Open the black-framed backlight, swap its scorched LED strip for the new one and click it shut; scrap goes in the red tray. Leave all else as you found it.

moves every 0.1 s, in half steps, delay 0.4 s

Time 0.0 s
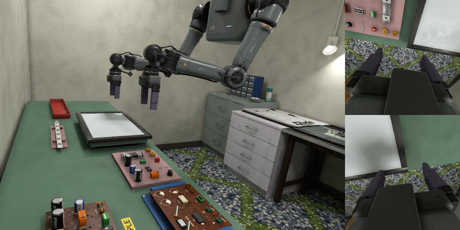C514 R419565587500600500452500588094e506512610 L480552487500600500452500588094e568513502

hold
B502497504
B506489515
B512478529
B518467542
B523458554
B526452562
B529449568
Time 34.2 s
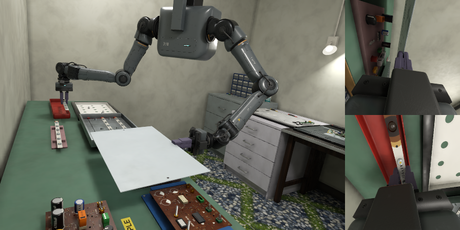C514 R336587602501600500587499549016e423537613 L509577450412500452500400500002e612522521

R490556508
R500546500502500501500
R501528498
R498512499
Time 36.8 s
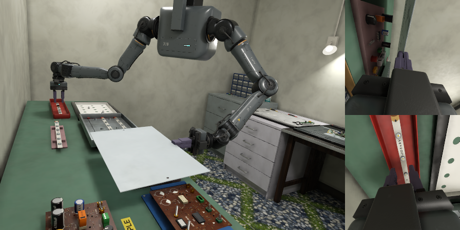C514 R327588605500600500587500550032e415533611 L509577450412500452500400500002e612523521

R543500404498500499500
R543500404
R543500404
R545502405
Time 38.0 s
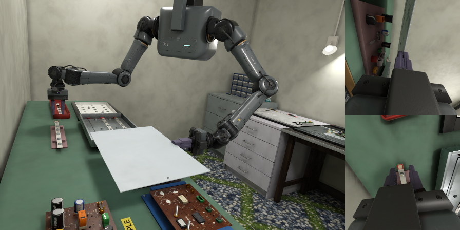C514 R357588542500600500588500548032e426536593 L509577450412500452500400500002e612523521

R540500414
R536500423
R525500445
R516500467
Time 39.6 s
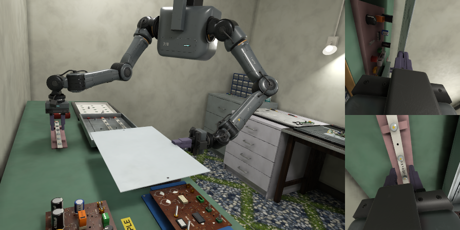C514 R375596503500600500588500547032e432525566 L509577450412500452500400500002e612523521

hold
hold
hold
R498500499502500501468
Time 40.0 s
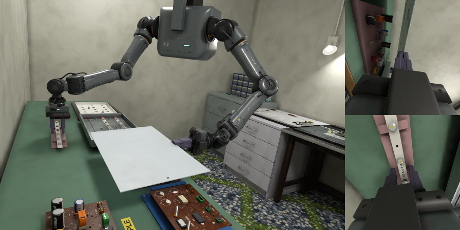C514 R375599503500600500588500548032e432525566 L509577450412500452500400500002e612523521

hold
hold
hold
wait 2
R500492500
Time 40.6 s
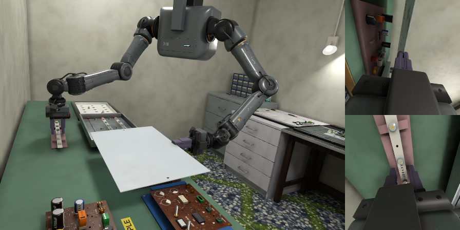C514 R375599503500600500588500548028e432525565 L509577450412500452500400500002e612523521

R500480500
R503462502
R508440505
R528440515
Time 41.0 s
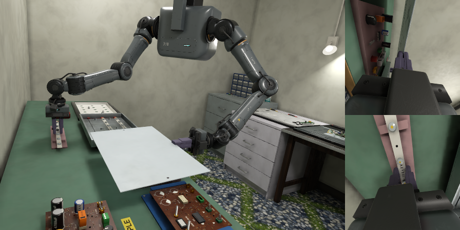C514 R375599503500600500588500548017e432525565 L509577450412500452500400500002e612523521

R556460530
R581482544
R594496549
R596502550
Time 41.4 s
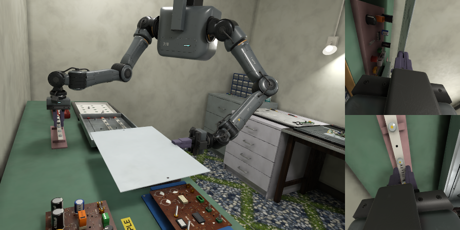C514 R377588504499600500588501547017e431527569 L509577450412500452500400500002e612523521

R594502549
R581506544
R562518534
R538526519
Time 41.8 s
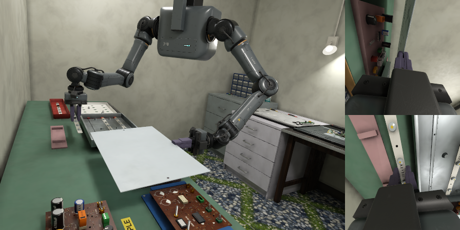C514 R395585513499600500588501548017e432535585 L509577450412500452500400500002e612523521

R516528508
R503522502
hold
hold
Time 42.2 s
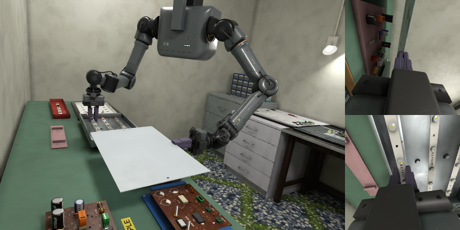C514 R411587522500600500588500548017e433540600 L509578451412500452500400500002e612523521

hold
R499508497
R499518497
R501522498
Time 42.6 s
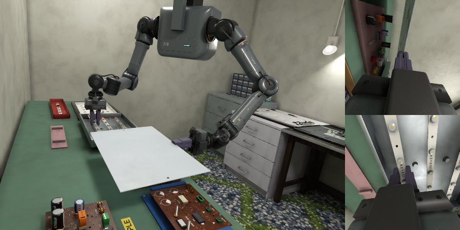C514 R412591523500600500588500547017e437541600 L509577450412500452500400500002e612523521

R500524500
R498522499
R498522499
R498522499
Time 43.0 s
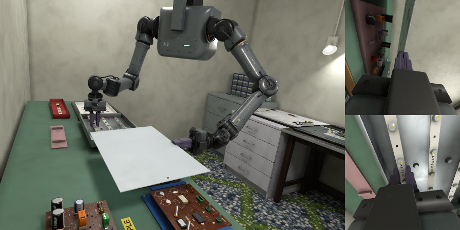C514 R412593522500600500588500547017e439541599 L509577450412500452500400500002e612523521

R498528499
R500530500499500502500
hold
hold
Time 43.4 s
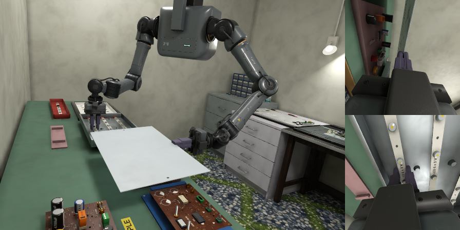C514 R412596523500600501588499548017e443542598 L509578451412500452500400500002e612522521

R498516499
R498506499
R498500499
R498496499
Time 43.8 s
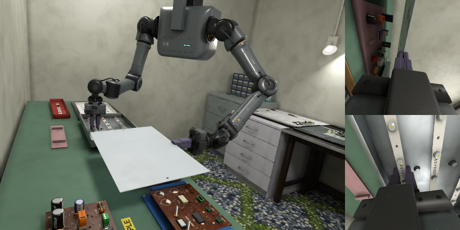C514 R412597522500600500588500548017e444542598 L509578451412500452500400500002e612523521

hold
hold
R498496499500500500517
hold
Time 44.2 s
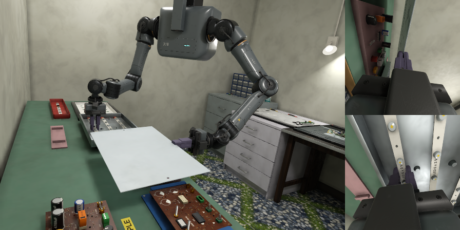C514 R412597522500600500588500548017e443542598 L509577450412500452500400500002e612523521

hold
hold
hold
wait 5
R500500500
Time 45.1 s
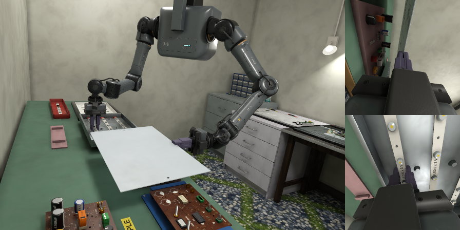C514 R412597522500600500588500548019e443542598 L509577450412500452500400500002e612522521

R500488500
R500472500
R496452507
R490438520
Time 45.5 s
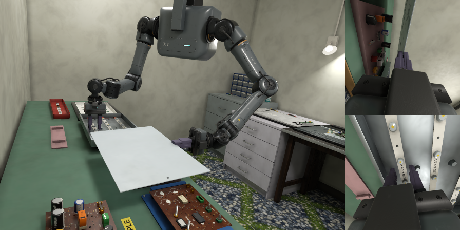C514 R412596522500600500588500548034e443542598 L509577450412500452500400500002e612522521

R479454548500500500500
R470478575
R463494593
R460498598
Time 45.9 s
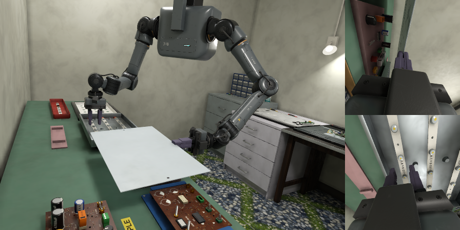C514 R411588524500600500588500548034e436541601 L509577450412500452500400500002e612522521

R459500597e525502577
R459500597
R460502598
R457502598
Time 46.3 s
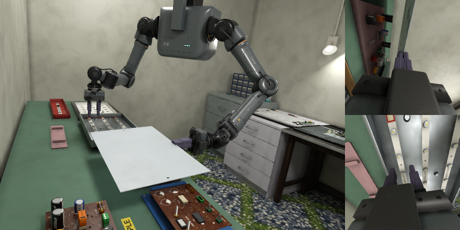C514 R404583541500600500588500548034e429540615 L509577450412500452500400500002e612522521

R457502598
R460502598
R459502597e541502528
R459504597e548506514
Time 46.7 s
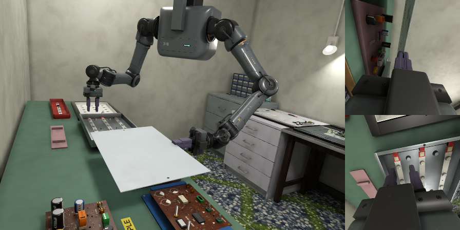C514 R395583563500600500588500548034e435540631 L509577450412500452500400500002e612522521

R461508596e542504505
R459508597e529502499
R459510597e518504494
R459512597e510506487
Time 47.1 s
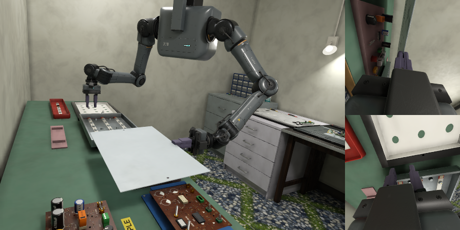C514 R385584585500600500588500548034e443540640 L509578450412500452500400500002e612523521

R459514597e502506482
R458514594e493506477
R458516594e483504475
R458516594e474504474
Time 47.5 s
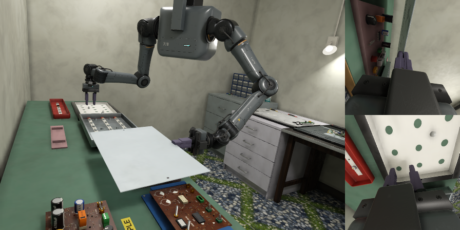C514 R376586607500600500588500548034e450541640 L509577450412500452500400500002e612523521

R461514589e468502475
R466514578e465500481
R474510552e471498486
R483506532e479498492
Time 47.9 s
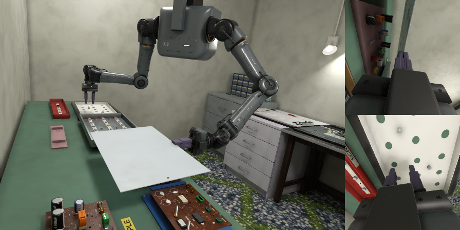C514 R367589629500600500588500548034e449542635 L509577450412500452500400500002e612522521

R492502514500498500500e490500496
Re497500498
hold
hold
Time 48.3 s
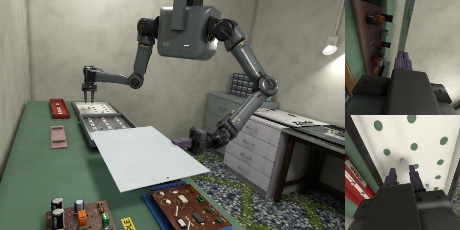C514 R360592644500600500588500548034e443542630 L509577450412500452500400500002e612522521

hold
hold
R502512501502502501500
R502526501
R501538498
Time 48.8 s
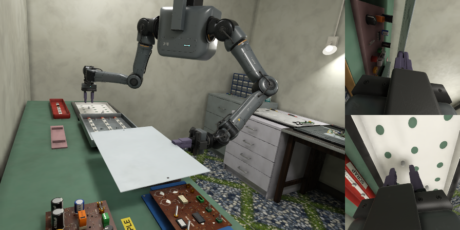C514 R360592645500600499587500548034e441542630 L509577450412500452500400500002e612522521

R500542500
R500534500
R501524498
R500512500
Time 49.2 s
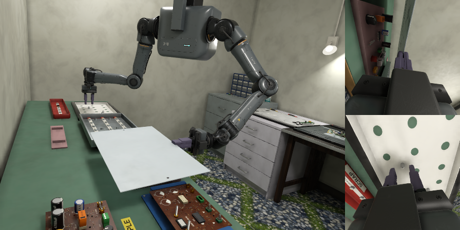C514 R360596645500600500588500548034e441542627 L509577450412500452500400500002e612522521

R500504500
hold
hold
R500500500499500502466
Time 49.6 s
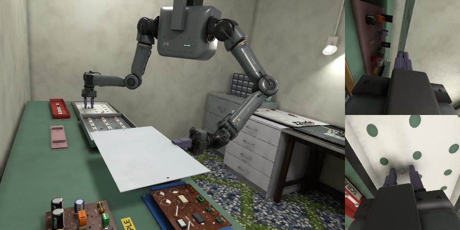C514 R360603645500600500588500548034e440543620 L509577450412500452500400500002e612522521

hold
hold
hold
hold
hold
